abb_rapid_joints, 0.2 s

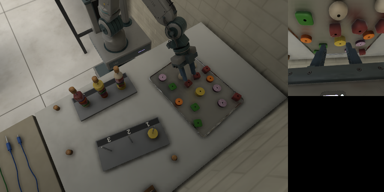R joints -16 10 3 114 -20 22 28, 583 156 83, 59 9 -80, -14 99 0, 45. Torso joints 353. Base. Camera 804 -213 712, -35 20 -92, 51 86 -1
MoveAbsJ [-16.2,9.7,3.5,113.5,-20.1,21.7,27.7], vmax, fine, tool0;
g_MoveTo 44.9;
Set_torso [352.7];
Set_base [0.0,0.0,0.0];

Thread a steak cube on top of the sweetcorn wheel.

MoveAbsJ [-17.4,13.5,1.8,113.9,-22.6,17.4,30.0], vmax, fine, tool0;
